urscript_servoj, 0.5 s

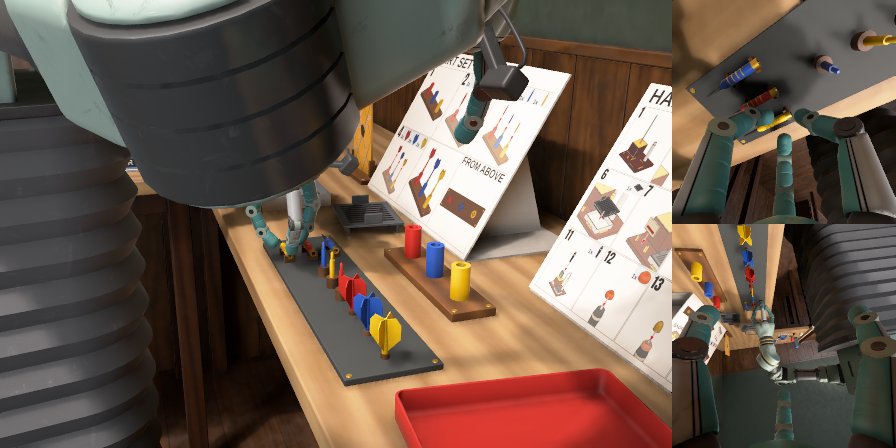R joints 56 72 -34 102 -91 120 29, 380 -318 1087, -13 72 -68, -80 33 50, 142, tips 0 -82 147, 71 41 147, -71 41 147. L joints 85 18 -108 105 -126 87 -36, 433 42 822, 0 2 -100, -16 -99 -2, 27, tips 0 22 147, 19 -11 147, -19 -10 147. Torso joints 367. Base. Camera 82 -823 1164, 42 85 -32, 89 -45 -1
servoj([0.9726, 1.2576, -0.5928, 1.7766, -1.5935, 2.1005, 0.5021]) # right
rq_move(0) # right
set_thumb([0.000, -0.082, 0.147]) # right
set_index([0.071, 0.041, 0.147]) # right
set_middle([-0.071, 0.041, 0.147]) # right
servoj([1.4840, 0.3138, -1.8913, 1.8250, -2.1924, 1.5118, -0.6219]) # left
rq_move(206) # left
set_thumb([0.000, 0.022, 0.147]) # left
set_index([0.019, -0.011, 0.147]) # left
set_middle([-0.019, -0.010, 0.147]) # left
set_torso([0.367])
set_base([0.000, 0.000, 0.0000])

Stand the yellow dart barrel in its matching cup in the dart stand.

servoj([1.4522, 0.3074, -1.9058, 1.8031, -2.2156, 1.4880, -0.6161]) # left
rq_move(210) # left
set_thumb([0.000, 0.019, 0.147]) # left
set_index([0.017, -0.010, 0.147]) # left
set_middle([-0.016, -0.009, 0.147]) # left
set_base([0.000, 0.000, 0.0001])
